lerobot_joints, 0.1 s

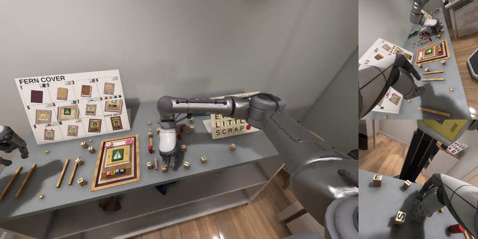R joints 68 39 -67 104 115 -92 -79, 474 -78 5, -7 -12 -99, -93 36 2, 7, tips 17 33 123, 19 66 124, 7 47 74, -11 43 66. L joints 88 105 -93 120 127 -47 -43, 500 421 153, 0 0 -100, -50 87 0, 11, tips 15 -31 134, 17 -69 136, 7 -47 80, -11 -44 71. Torso joints 653. Base. Head -13 41. Camera 137 -17 539, 73 -17 -66, -23 -97 0
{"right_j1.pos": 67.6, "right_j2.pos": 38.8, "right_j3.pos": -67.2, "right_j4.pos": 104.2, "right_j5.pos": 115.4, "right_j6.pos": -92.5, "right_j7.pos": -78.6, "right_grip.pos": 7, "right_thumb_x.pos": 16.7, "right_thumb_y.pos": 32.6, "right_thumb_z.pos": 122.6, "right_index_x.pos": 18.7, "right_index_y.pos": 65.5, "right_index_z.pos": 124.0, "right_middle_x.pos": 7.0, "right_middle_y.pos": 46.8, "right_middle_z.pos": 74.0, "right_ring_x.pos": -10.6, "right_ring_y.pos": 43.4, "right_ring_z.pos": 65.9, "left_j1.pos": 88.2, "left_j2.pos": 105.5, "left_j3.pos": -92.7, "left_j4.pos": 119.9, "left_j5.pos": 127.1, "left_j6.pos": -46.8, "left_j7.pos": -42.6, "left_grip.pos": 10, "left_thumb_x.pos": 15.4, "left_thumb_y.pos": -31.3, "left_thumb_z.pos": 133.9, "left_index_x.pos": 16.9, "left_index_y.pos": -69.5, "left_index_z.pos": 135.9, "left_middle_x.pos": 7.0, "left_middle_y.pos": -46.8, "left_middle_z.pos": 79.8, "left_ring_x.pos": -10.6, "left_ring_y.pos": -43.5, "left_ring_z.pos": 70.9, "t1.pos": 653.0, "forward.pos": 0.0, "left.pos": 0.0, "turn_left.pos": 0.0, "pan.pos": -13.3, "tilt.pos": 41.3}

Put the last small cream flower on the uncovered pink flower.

{"right_j1.pos": 68.1, "right_j2.pos": 39.0, "right_j3.pos": -66.8, "right_j4.pos": 104.5, "right_j5.pos": 116.1, "right_j6.pos": -92.9, "right_j7.pos": -78.2, "right_grip.pos": 0, "right_thumb_x.pos": 17.8, "right_thumb_y.pos": 37.8, "right_thumb_z.pos": 121.3, "right_index_x.pos": 19.4, "right_index_y.pos": 60.0, "right_index_z.pos": 121.9, "right_middle_x.pos": 7.0, "right_middle_y.pos": 46.8, "right_middle_z.pos": 71.6, "right_ring_x.pos": -10.6, "right_ring_y.pos": 43.9, "right_ring_z.pos": 63.9, "left_j1.pos": 88.2, "left_j2.pos": 105.5, "left_j3.pos": -92.7, "left_j4.pos": 119.9, "left_j5.pos": 127.1, "left_j6.pos": -46.8, "left_j7.pos": -42.6, "left_grip.pos": 10, "left_thumb_x.pos": 14.9, "left_thumb_y.pos": -31.2, "left_thumb_z.pos": 133.9, "left_index_x.pos": 16.8, "left_index_y.pos": -69.3, "left_index_z.pos": 135.8, "left_middle_x.pos": 6.2, "left_middle_y.pos": -46.8, "left_middle_z.pos": 79.7, "left_ring_x.pos": -10.6, "left_ring_y.pos": -43.4, "left_ring_z.pos": 70.7, "t1.pos": 653.0, "forward.pos": 0.0, "left.pos": -0.1, "turn_left.pos": 0.0, "pan.pos": -13.3, "tilt.pos": 41.3}
